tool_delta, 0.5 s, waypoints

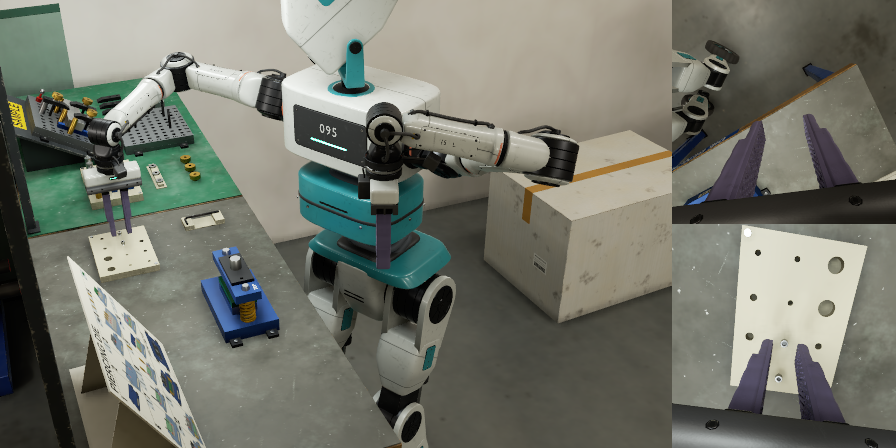R -549 1081 1836, 0 100 0, -93 0 -37, 26. L 70 857 1350, 0 100 0, -2 0 -100, 44. Base. Camera 1994, -1 51 86, 100 2 0

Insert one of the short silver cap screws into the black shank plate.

R502501528500500500500 L500500500500500501500 B500500500
